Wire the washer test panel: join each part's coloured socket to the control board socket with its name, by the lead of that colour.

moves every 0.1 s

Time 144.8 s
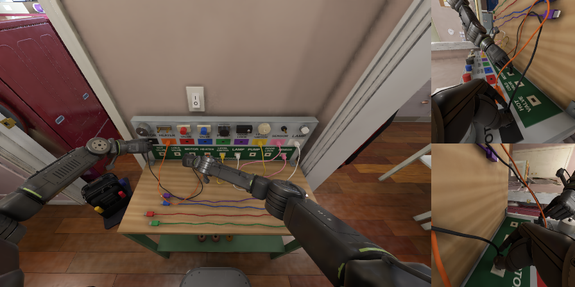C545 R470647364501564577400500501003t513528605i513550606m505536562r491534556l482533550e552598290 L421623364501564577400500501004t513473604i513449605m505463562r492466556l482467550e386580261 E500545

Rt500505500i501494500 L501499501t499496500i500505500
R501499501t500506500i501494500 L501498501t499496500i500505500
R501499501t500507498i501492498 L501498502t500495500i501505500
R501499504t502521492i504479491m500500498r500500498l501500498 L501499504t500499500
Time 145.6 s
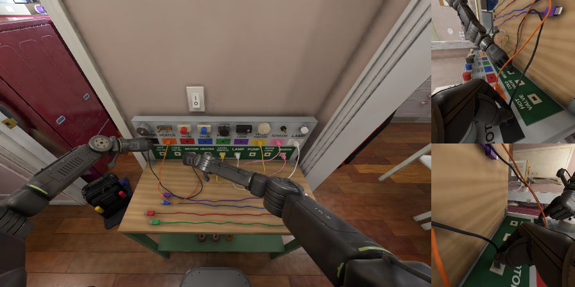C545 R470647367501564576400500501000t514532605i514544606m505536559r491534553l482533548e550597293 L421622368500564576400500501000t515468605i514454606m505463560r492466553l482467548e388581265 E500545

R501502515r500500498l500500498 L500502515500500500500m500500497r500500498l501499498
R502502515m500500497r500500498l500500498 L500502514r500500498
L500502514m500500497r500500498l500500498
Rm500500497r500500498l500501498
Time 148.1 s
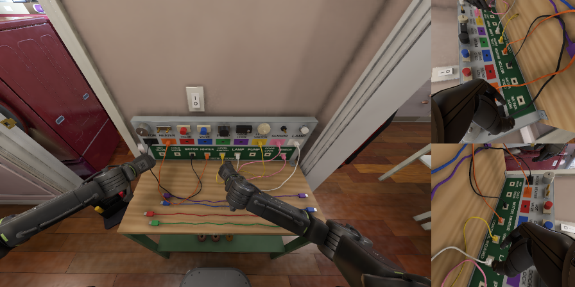C545 R523631335547565560422500562015t513520604i513559605m505536562r492534556l482533550e586611265 L428623339453565560421500439016t513481604i513441605m505464562r492467555l482467550e380579245 E500545

R571504486500523499500e530499468 L519513479500478500500
R571504487500522499500e522505460 L520514480500478500500
R571505487500522499500e513511452 L520515481500478500500
R571507488500522499500e506514448 L520516482500478501500
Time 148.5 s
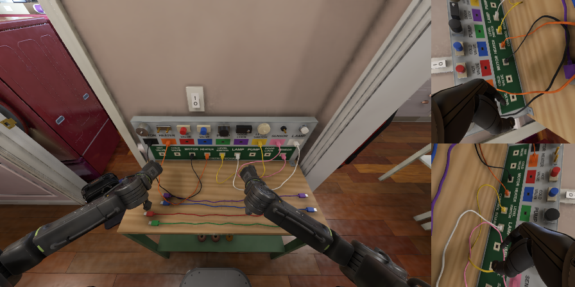C545 R546632330560565546439500580015t513520604i513559605m505536562r492534556l482533550e595612253 L434628332440565547439500421016t513481604i513441605m505464562r492467555l482467550e387593245 E500545

R572507489500523499500e500514449 L522516484501479501500e542549502
R572509490500523499500e493514451 L523516486501479500500e571571479
R572509490500523499500e487514454 L521519486500478500500e591577463
R572511490500523499500e480515458 L516522485499477500500e601568458
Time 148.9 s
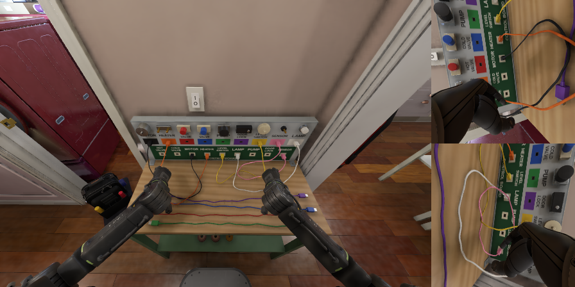C545 R570635327570565529461500592015t513520604i513559605m505536562r492534556l482533550e594616236 L441633327431565531460501408016t513481604i513441605m505464562r492467555l482467550e406613241 E500545

R572512490500523499500e473515464 L514524485499477501500e595547466
R572514491500522499500e475513473 L513526488499477501500e583530477
R570516491500522499500 L512527491499478501500e571518486
R562520492500521499500 L509526495500480501500e557510494
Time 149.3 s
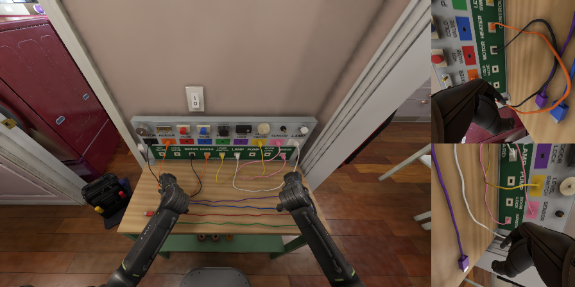C545 R593639324575565511485500599015t513520604i513559605m505536562r492534556l482533550e587620227 L444642323425565511485500401016t513481604i513441605m505464562r492467555l482467550e435626232 E500545

R550524493500518499500 L506524498500483501500e544505499
R531525495500513499500 L503519499500488501500e531503500
R515524497 L500513500e521501499
R504516499500504499500 L499508499500497500500
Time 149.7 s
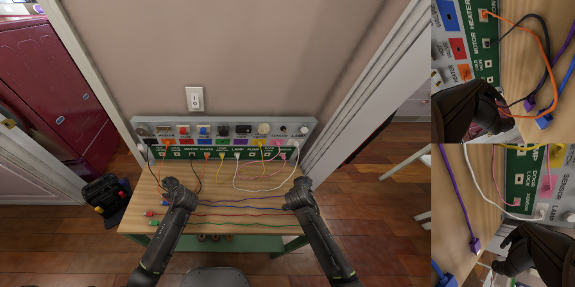C545 R604647322576564500500500600015t513520604i513559605m505536562r492534556l482533550e586621225 L445648322423564500499499400016t513481604i513441605m505464562r492467555l482467550e447628231 E500545

R500508499
hold
hold
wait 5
R498499499 L498500500
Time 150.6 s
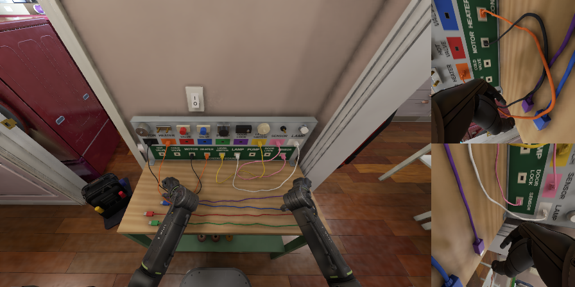C545 R604649322577564499501500600015t513520604i513559605m505536562r492534556l482533550e585621226 L445649322424564500499499400016t513481604i513441605m505464562r492467555l482467550e448628231 E500545

hold
hold
hold
hold
R499502500 L499502498500502500500t500496501i500505500
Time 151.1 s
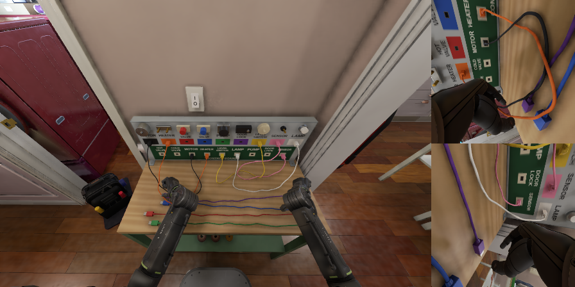C545 R603649322577564499501500600015t513520604i513559605m505536562r492534556l482533550e585621226 L445649323424564500499499400016t513481604i513441605m505464562r492467555l482467550e448628231 E500545

R498506500 L499506498500503500500t500491501e501500493
R497510500 L499511497501505500500t500496500i500505500e498500489
R497513499500499501500 L499514496501507500500t500495500i500505500e495500488
R497514499 L499515495501508500500t500495499i500506499
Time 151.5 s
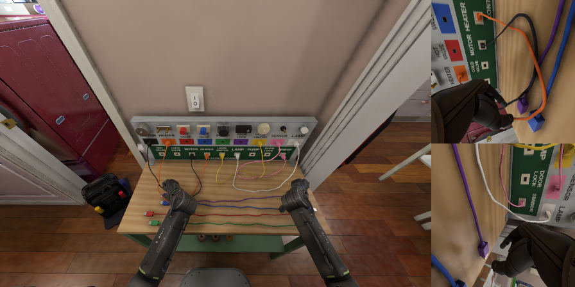C545 R603652322577564500500500600015t513520604i513559605m505536562r492534556l482533550e584622226 L445652322424564505493500400006t513474605i513447606m505464562r492467555l482467550e448628228 E500545

R497514499 L499514495500508500500t501486495i502514495m500500498r500499498l501500499
R498511499 L499512496500506500500t500498499i500502499m500500501r500499500l501500500
R498508500 L499508497500504500500t501492497i502509497m500500499r500500499l500500499
L499505498t499506502i499494502m500500501r500500501l500500501
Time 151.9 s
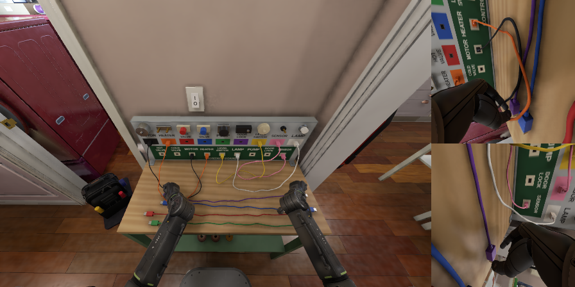C545 R602656322576565500500500600015t513520604i513559605m505536562r492534556l482533550e583622226 L445656321424564510487500401000t513467602i514456603m505464562r492466554l482467549e444627226 E500545

Lt500499500i500501500
Lt499506502i498493502
hold
hold
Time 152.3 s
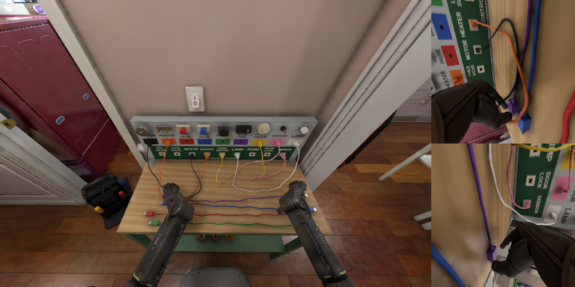C545 R602656322576565500500500600015t513520604i513559605m505536562r492534556l482533550e583622226 L445656321424564511486500401002t512471604i513450605m505463562r492466555l482467550e444627225 E500545

hold
L500499500t500505500i499495500
L500499501t500508500i499492500
R500500499 L500500502
L501501502i500495500
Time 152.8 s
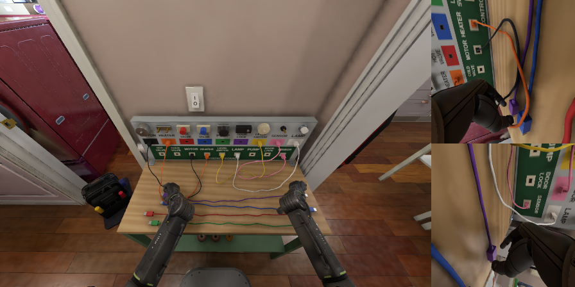C545 R602656322576565500500500600015t513520604i513559605m505536562r492534556l482533550e583622226 L445656322424564511486500401012t512478604i512443605m505463562r492466555l482467550e444627226 E500545

R500503499 L501503501
R500505499 L501505501
R499507499 L500507500
R499507499 L500508500
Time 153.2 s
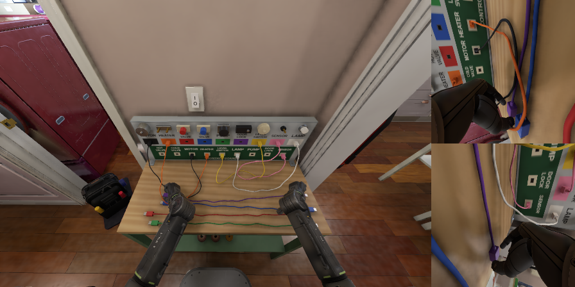C545 R602658322576565500500500600015t513520604i513559605m505536562r492534556l482533550e582622226 L445658322424564510486500401015t512480604i513441605m505463562r492466555l482467550e445627226 E500545

R499505499
hold
hold
hold
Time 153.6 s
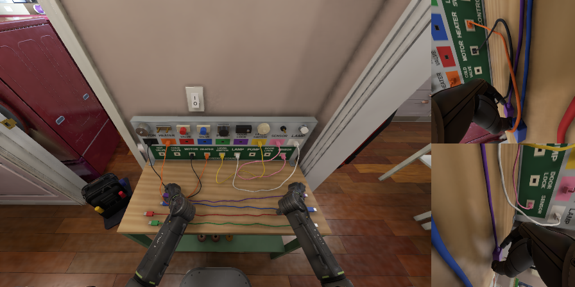C545 R602659322576565500500500600015t513520604i513559605m505536562r492534556l482533550e582622226 L445659322424564511486500401015t512480604i513441605m505463562r492466555l482467550e445627226 E500545

L499500499t501501500
Rt500502500i500498500 Lt501498500i500502500
Rt500508500i500493500 Lt501492500i500507500
Rt500502500i500496500 Lt501496500i500505500
Rt500506499i500494499m500500499r500500499l500500499 Lt501495499i501505499m500500499r500500499l500500499
Rt500502500i500497500m500500501r500499500l501500500 Lt501491497i502509497m500500497r500500497l500500498
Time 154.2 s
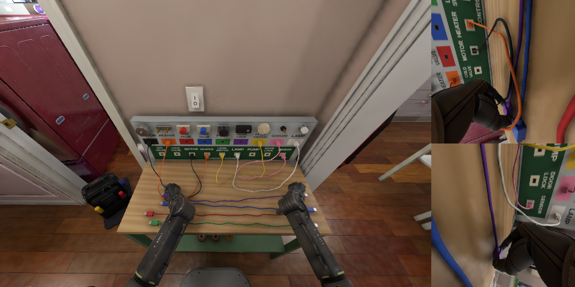C545 R602659322576565500500500600008t513524604i513554605m505536562r492534555l482533550e582622226 L445659322424564511486500401008t513475604i513446605m505464562r492466555l482467550e445627226 E500545

Rt500503500i500496500r500500501 Lt501488497i502512497l501500498
Rt500501500i500498500m500500501r500501500 Li501511497m500500497l501500498
Rt500506498i501493498m500500498r500501498l500500499 Lm500500497r500500498l501500498
Rt501511496i502489496l500500498 Lt501489497r500500498
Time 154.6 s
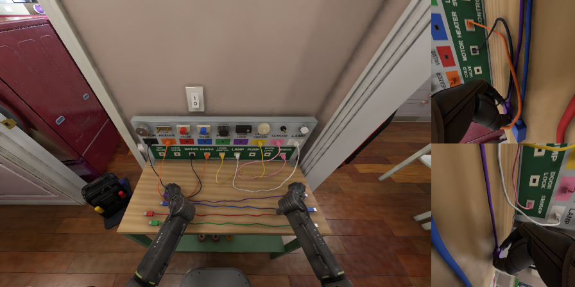C545 R602659322576565500500500600007t513525604i513553605m505536562r492534555l483533550e582622226 L445659322424564511486500401005t513473604i513447605m505463558r492466552l483467547e445627226 E500545

Rm500500497r500500497 Li502511497m500500497r500500498l500500498
Rt501512496i502488496m500500497l500500498 Lr500500498l500500498
Rt501512497r500500498l500500498e484505498
Rm500500497r500500498e468510496 Lt501488496i501512496m500500498r500500498l500499498
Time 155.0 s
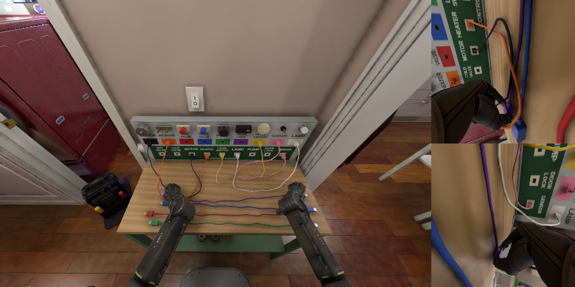C545 R602659322576565500500500600005t513526604i513552605m505536559r492534552l482533547e581623226 L445659322424564511486500401005t513473604i514447605m505463555r492466550l483467545e445627226 E500545

Rr500500498l501500498e454513496
Re449512499
R499497499m500500497r500500498l500501498e454509501 L500497499m500499498r499499499l500499499
R498492499e474504501 L501488499
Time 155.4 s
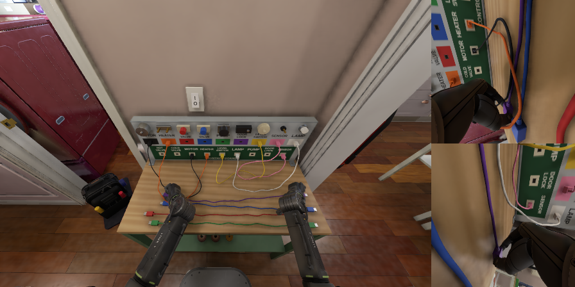C545 R602659322576565500500500600005t513526604i513552605m505536556r492534550l483533545e566627225 L445659322424564511486500401005t513473604i513447605m505463554r492466548l482466544e445627226 E500545

R498484499501499499500 L504476499500502500500
R497475498501494499500m500501498r500501498l500501499 L510463501501506500500
R496469499501488499500 L517456503501512501500t501488497r500499499l500499499
R493464502500481499500 L527455507501517501500
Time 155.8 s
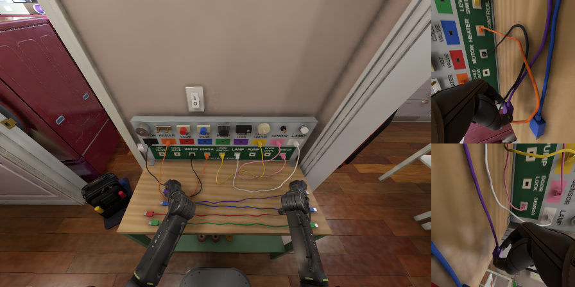C545 R601653322576564505494500600006t513526604i513552605m506537553r492535548l482535544e566626223 L448649323425564515481501402005t513473604i513447605m505462552r491465548l482465543e445627226 E500545

R490464505500477499500 L536458510501521501500
R486465510500475500500r499501499l500500499 L542462514501523501500
R484468514501474500500 L546466515501523501500
R482471518501474500500 L549469517501524501500
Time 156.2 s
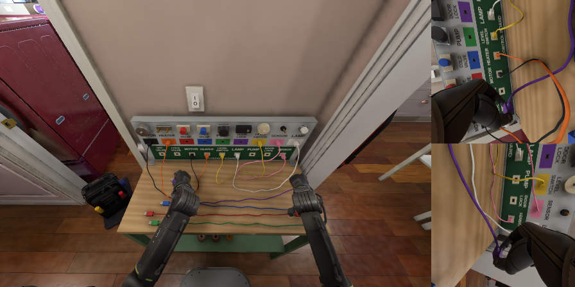C545 R597641326573564525468500595006t513526604i513552605m506537553r491536547l482535543e579623221 L461636328430563534457501410005t513473604i513447605m505462552r492465547l482465542e444627231 E500545

R480474520501474499500 L550472517501524500500
R477477521501474499500 L552476517501524500500
R474482520501474499500 L553479516501524500500
R471486519501474500500 L554482515501524500500
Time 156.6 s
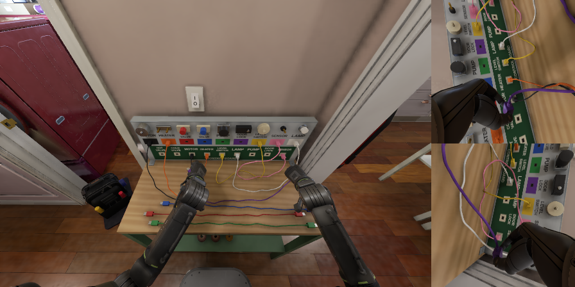C545 R590633334563562546442499581006t513526604i513552605m506537553r491536547l482535543e593617224 L479628334441562552435501424005t513473604i513447605m505462552r492465547l482465542e447627240 E500545

R469491519501473500500 L555485515501524500500
R468496519501473500500 L555488515501524500500
R469502520500473500500 L556490515501524500500e504490537
R473508523500474500500 L557492515501524500500e494485547
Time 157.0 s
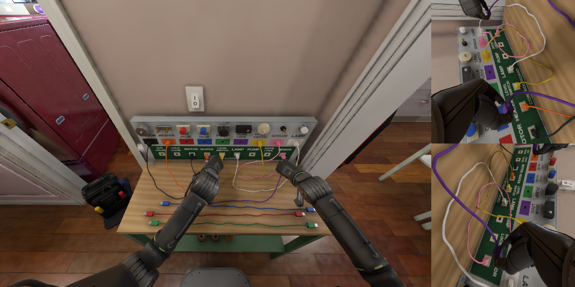C545 R579632341547562563420499560006t513526604i513552605m506537553r491536547l482535543e603610231 L498623340457561566417501445005t513473604i513447605m505462552r492465547l482465542e449625250 E500545

R479514526500474500500 L557494516501524500500e490480553
R487520528501474500500 L555496517500524500500e495478550
R493522528501474500500 L553498518500524500500e504479543
R501522525501476500500e524454546 L548498518500522500500e509480536
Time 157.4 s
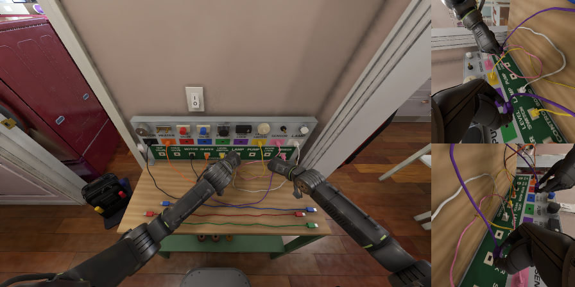C545 R571637350526561575406500533006t513526604i513552605m506537553r491536547l482535543e612600243 L517622346475560576405500469005t513473604i513447605m505462552r492465547l482465542e449618266 E500545

R507520523500480499500e513465542 L543498518500520499500
R510517523500482499500 L536499522500519499500
R507515525501482499500 L527501528500518499500
R501512523502484500500 L516503531500515499500
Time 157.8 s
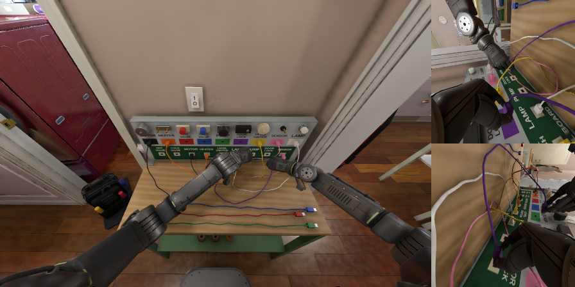C545 R573644358510561578401501511006t513526604i513552605m506537553r491536547l482535543e613593255 L531622353493560580400500491005t513473604i513447605m505462552r492465547l482465542e451611277 E500545

R498508518502488501500 L507503529500510499500
R498505511 L501502520500506499500
L499501510
hold
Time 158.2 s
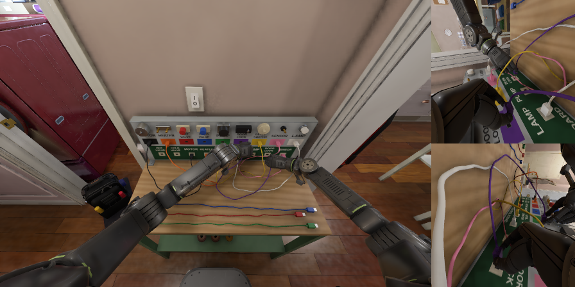C545 R573647363501560580400500501006t513526604i513552605m506537553r491536547l482535543e607597259 L534623360501559580400500501005t513473604i513447605m505462552r492465547l482465542e452606283 E500545

hold
hold
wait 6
L499499498
hold
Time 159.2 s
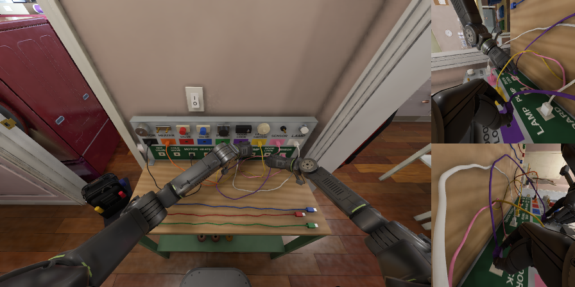C545 R573647363501560580400500501006t513526604i513552605m506537553r491536547l482535543e607598259 L534623361501559580400500501005t513473604i513447605m505462552r492465547l482465542e451606283 E500545

hold
hold
R499499503499500500500 L498499509498500500500
R498499507498500500500 L498498517495500500500
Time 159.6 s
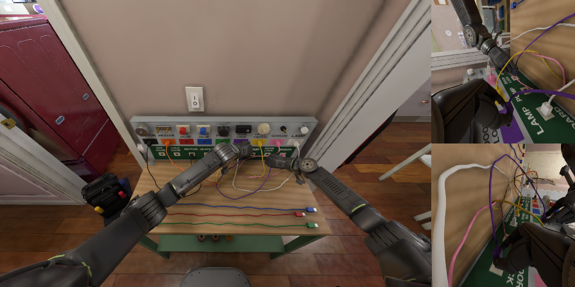C545 R573647364501560580400500501006t513526604i513552605m506537553r491536547l482535543e607598260 L533623362501560580400500501005t513473604i513447605m505462552r492465547l482465542e451606283 E500545

R498499509 L498498519
R498499508 L498498514
R499499506499501500500 L499499508
R499498504 L499498505
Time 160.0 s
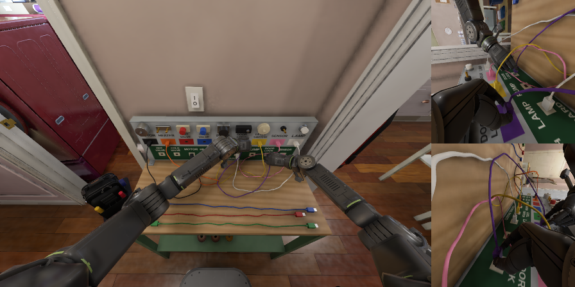C545 R573647366501562579400500501006t513526604i513552605m506537553r491536547l482535543e605598262 L533623367501563578400500501005t513473604i513447605m505462552r492465547l482465542e453601287 E500545

R499498504 L499499504
R499498505 L499499504
L499499504
hold
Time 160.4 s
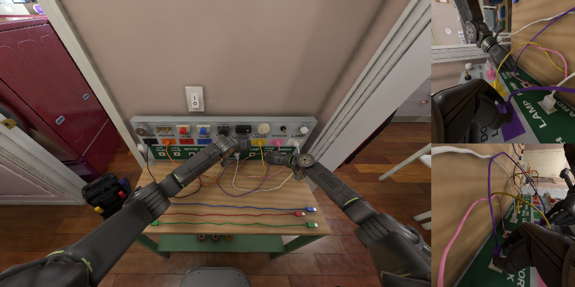C545 R573647368501562578400500501006t514526604i513552605m506537553r491536547l482535543e604598265 L533622369501563578400500501006t513473604i513448605m505462552r492465547l482465542e454601289 E500545

R500500502
hold
hold
hold
R500499504t501518493i503482493 L499500503t501481493i503517494m500500501r500499500l500500501
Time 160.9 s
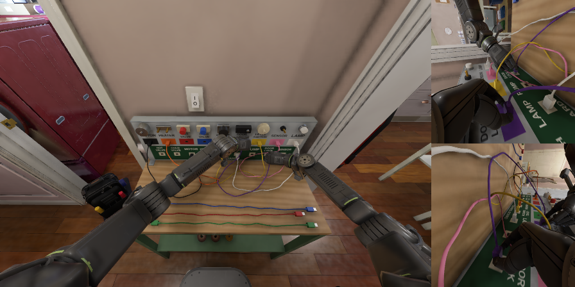C545 R573647368501562578400500501006t514526604i513552605m506537553r491536547l482535543e604598265 L533622369501563578400500501005t514473604i513448605m505462552r492465547l482465542e454600289 E500545

R500499506t502522491i504479491 L499500505t502478490i504521491
R500499508t501522491 L499499508t502477490i504522491
R500499509i504478491 L499500509
R500500508 Lt500478491
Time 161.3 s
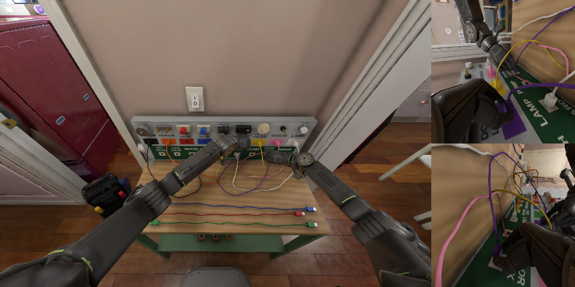C545 R573647370501562578400500501004t515528604i513552605m506537553r491536547l482535543e603598267 L534622371501563578400500501004t515472604i514447605m505462553r492464547l481465543e455599290 E500545

hold
L498501505500500500500
hold
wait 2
R500500503t500519493i503479491l500500501 L499501502t499489496i501512496
